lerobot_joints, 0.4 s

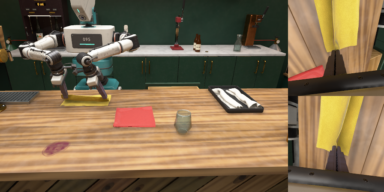R joints 86 12 -85 67 99 -104 -38, 463 -62 968, -33 -2 -94, 94 7 -33, 2. L joints 97 17 -105 69 107 -105 -38, 469 166 972, -34 26 -90, -94 -7 33, 2. Torso joints 399. Base. Camera 1569 420 1463, -91 -2 -40, -3 100 1
{"right_j1.pos": 85.5, "right_j2.pos": 12.3, "right_j3.pos": -84.5, "right_j4.pos": 67.0, "right_j5.pos": 99.3, "right_j6.pos": -104.4, "right_j7.pos": -37.7, "right_grip.pos": 1, "left_j1.pos": 96.9, "left_j2.pos": 16.9, "left_j3.pos": -105.4, "left_j4.pos": 68.6, "left_j5.pos": 106.7, "left_j6.pos": -104.7, "left_j7.pos": -38.5, "left_grip.pos": 1, "t1.pos": 399.2, "forward.pos": 0.0, "left.pos": 0.0, "turn_left.pos": 0.0}

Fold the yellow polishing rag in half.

{"right_j1.pos": 85.0, "right_j2.pos": 8.9, "right_j3.pos": -86.7, "right_j4.pos": 58.3, "right_j5.pos": 99.9, "right_j6.pos": -104.3, "right_j7.pos": -43.2, "right_grip.pos": 0, "left_j1.pos": 93.8, "left_j2.pos": 13.4, "left_j3.pos": -105.9, "left_j4.pos": 59.6, "left_j5.pos": 105.8, "left_j6.pos": -105.3, "left_j7.pos": -43.9, "left_grip.pos": 1, "t1.pos": 398.7, "forward.pos": -0.1, "left.pos": 0.0, "turn_left.pos": 0.0}
